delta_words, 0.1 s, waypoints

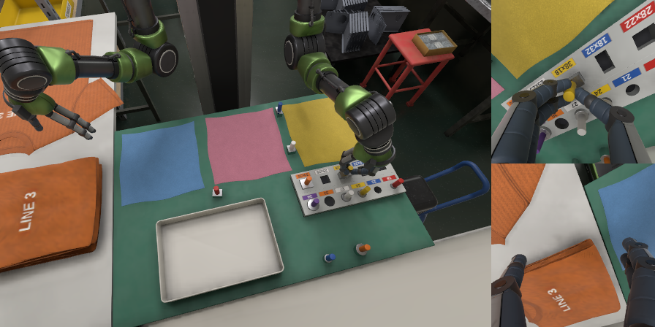R -503 559 395, 0 100 0, 99 0 -12, 126, tips 0 -75 146, 12 74 147, -12 74 147. L 310 642 313, -7 99 8, 89 10 -44, 2, tips 0 9 145, 12 -11 146, -12 -9 146. Base. Camera 707, 0 89 46, 100 0 0

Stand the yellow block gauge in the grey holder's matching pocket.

R up 1 tipaway 0 L down 7 tipnear 1 tipright 1 close 2t500489495i500515493m500508496 B500500500
